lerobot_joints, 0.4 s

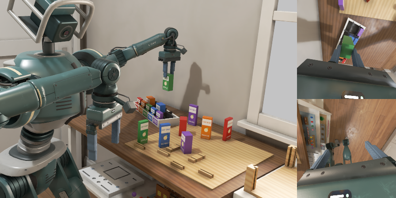R joints 110 54 -90 121 -71 98 -112, 364 -202 244, 0 0 -100, 0 -100 0, 110. L joints 102 102 -73 71 -102 116 -64, 219 705 250, 0 0 -100, -50 -87 0, 33. Torso joints 400. Base. Camera 798 -959 647, -36 88 -29, 92 39 4
{"right_j1.pos": 110.3, "right_j2.pos": 54.3, "right_j3.pos": -89.9, "right_j4.pos": 120.7, "right_j5.pos": -71.2, "right_j6.pos": 98.0, "right_j7.pos": -112.2, "right_grip.pos": 100, "left_j1.pos": 101.9, "left_j2.pos": 102.0, "left_j3.pos": -73.2, "left_j4.pos": 71.0, "left_j5.pos": -102.4, "left_j6.pos": 115.7, "left_j7.pos": -63.9, "left_grip.pos": 30, "t1.pos": 399.7, "forward.pos": 0.0, "left.pos": 0.0, "turn_left.pos": 0.0}

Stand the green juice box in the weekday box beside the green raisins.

{"right_j1.pos": 110.4, "right_j2.pos": 54.4, "right_j3.pos": -90.6, "right_j4.pos": 121.1, "right_j5.pos": -71.5, "right_j6.pos": 97.4, "right_j7.pos": -112.2, "right_grip.pos": 100, "left_j1.pos": 88.4, "left_j2.pos": 111.9, "left_j3.pos": -72.5, "left_j4.pos": 72.4, "left_j5.pos": -94.6, "left_j6.pos": 105.5, "left_j7.pos": -81.9, "left_grip.pos": 29, "t1.pos": 403.1, "forward.pos": -0.1, "left.pos": 0.1, "turn_left.pos": 0.0}
